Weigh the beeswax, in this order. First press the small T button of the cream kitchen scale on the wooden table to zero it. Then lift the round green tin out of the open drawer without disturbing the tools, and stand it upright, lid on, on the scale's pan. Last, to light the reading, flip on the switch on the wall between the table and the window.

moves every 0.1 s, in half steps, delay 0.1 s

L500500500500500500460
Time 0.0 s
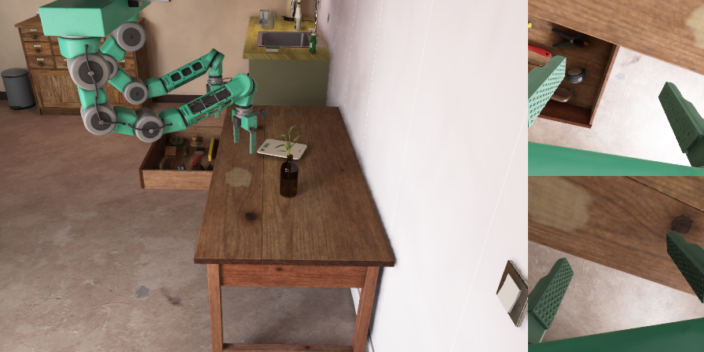C529 R484700664501600502557502418104e400659624 L449703762503600498507498400104e364663725

L506502500500498500460
L517508499499492498460
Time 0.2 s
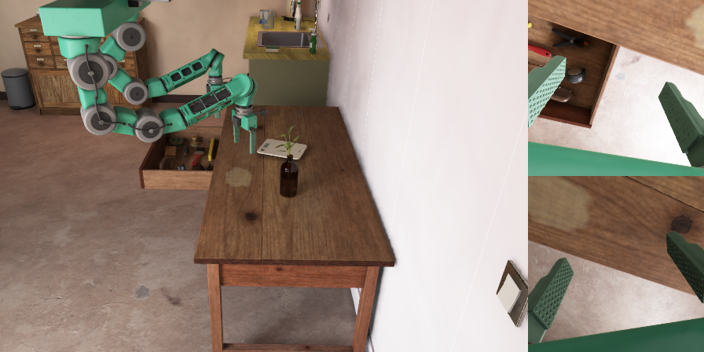C529 R484700664501600502557502418104e400659624 L449703762503600498507498400104e364663725

L537518497498484493500
L559528493499476489500
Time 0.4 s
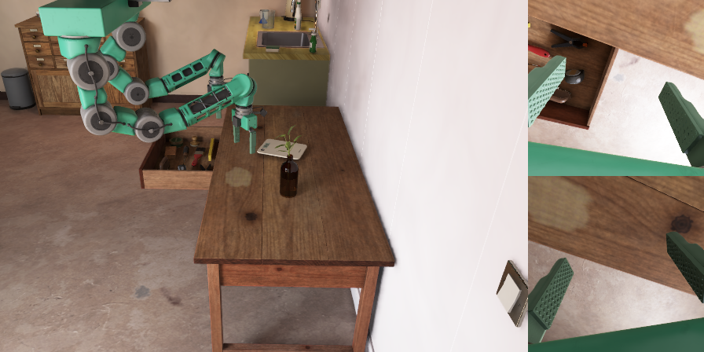C529 R484700664501600502557502418104e400659624 L452704762504600497512497401102e366664725

L576538492500468487460
L588542492498462487460
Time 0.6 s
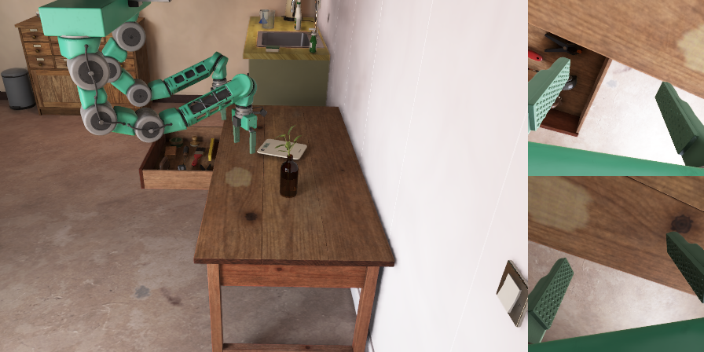C529 R484700664501600502557502418104e400659624 L459708761508600498522496402086e369667727

L594546493496460484460
L600548493497460482460
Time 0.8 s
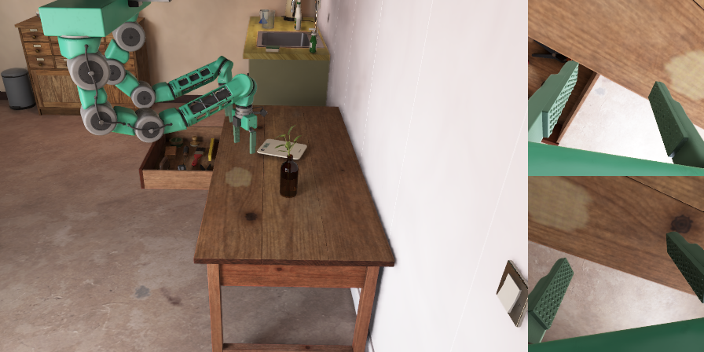C529 R484700664501600502557502418104e400659624 L468712761513599498534494406068e374669728

L599552493497460482460
L599556493497460482460
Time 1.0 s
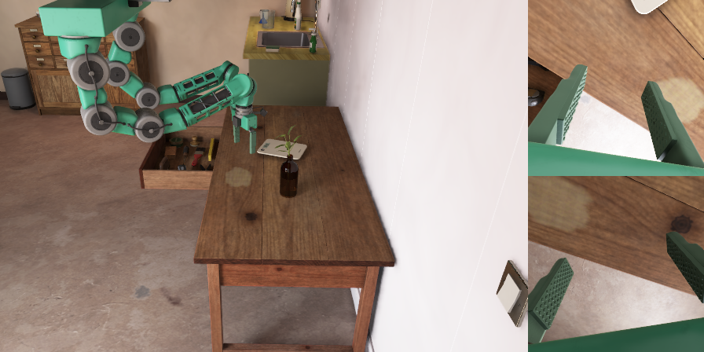C529 R484700664501600502557502418104e400659624 L478717760519598499546491412050e378671730

L589558496496460484460
L580562499499458483460
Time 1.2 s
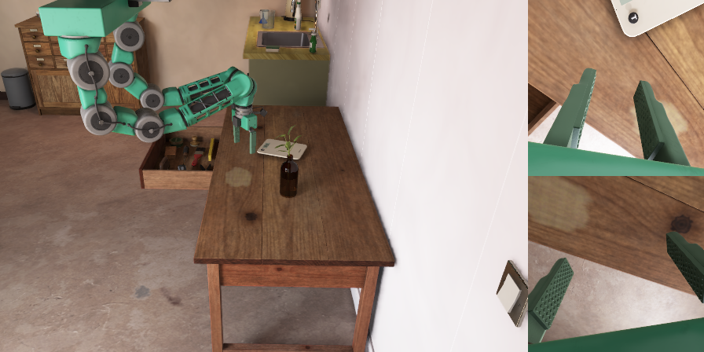C529 R484700664501600502557501418104e400659624 L487723759523597501557487419032e383673731

L565560501498460485500
L549558503498464485500
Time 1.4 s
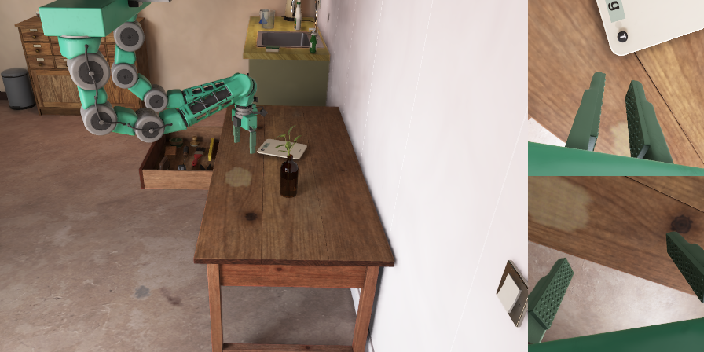C529 R484700665501600502557501418104e400659624 L492728759527596503565484425019e384673731

L534546504498470487500
L520532504499480489500
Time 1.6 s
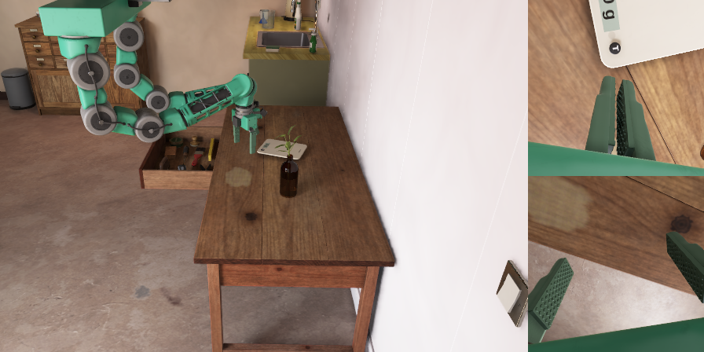C529 R484700664501600502557502418104e400659624 L498734760531595506574480435000e387675731

L510516503500488494500
hold
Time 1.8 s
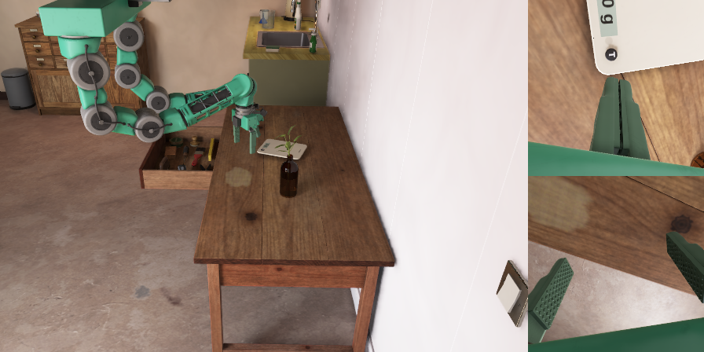C529 R484700664501600502557502418104e400659624 L499736760533594507576478438000e387675731

hold
L500500500
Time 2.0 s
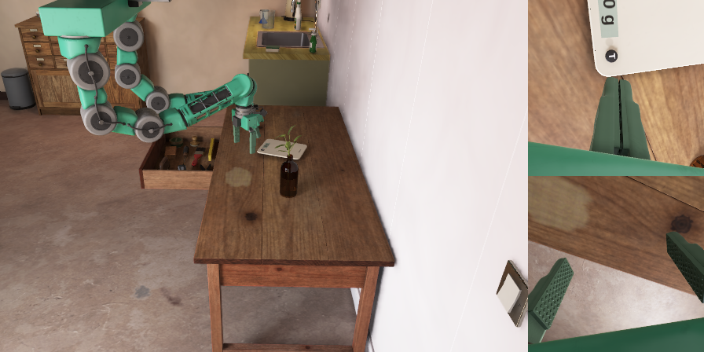C529 R484700664501600502557502418104e400659624 L499736760533594508576478439000e386675731

hold
L500502500
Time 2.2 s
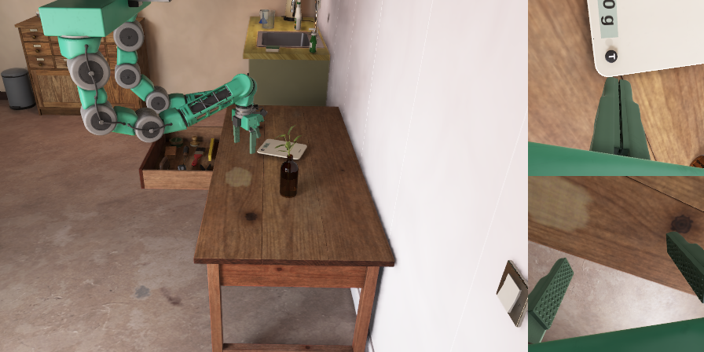C529 R484700664501600502557502418104e400659624 L499736760533594508576478439000e386675731

L507510504
L516522509
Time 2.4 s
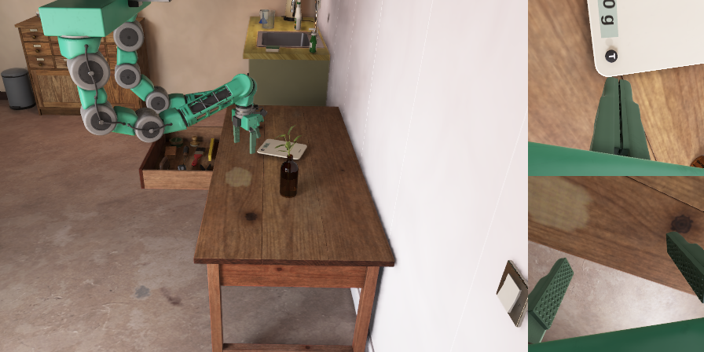C529 R484700664501600502557502418104e400659624 L499737760533594508576478439000e386675731

L531542516
L538558518
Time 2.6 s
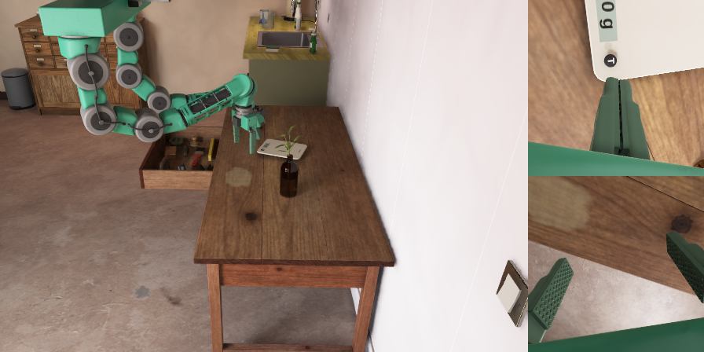C529 R484700664501600502557502418104e400659624 L501739761533594508576478439000e388675731

L535566517
L524562510
